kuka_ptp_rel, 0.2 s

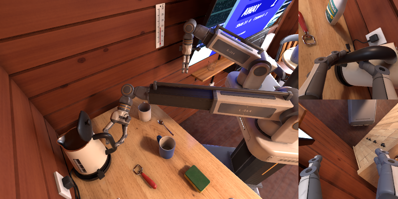R joints 13 112 11 0 -112 -103, 441 -260 216, 0 0 -100, 0 100 0, 126, tips 0 -75 146, 12 74 147, -12 74 147. L joints -4 89 251 -57 -82 -135, 766 320 147, 18 82 -54, 74 25 63, 28, tips 0 23 145, 12 -11 146, -12 -33 146. Torso joints 698. Camera 530 638 739, 13 -71 -69, -99 -14 -4

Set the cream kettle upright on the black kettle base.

L: PTP_REL {A1 0.05, A2 -0.51, A3 1.4, A4 -0.07, A5 0.31, A6 0.41}
L: GRIP(13.6)
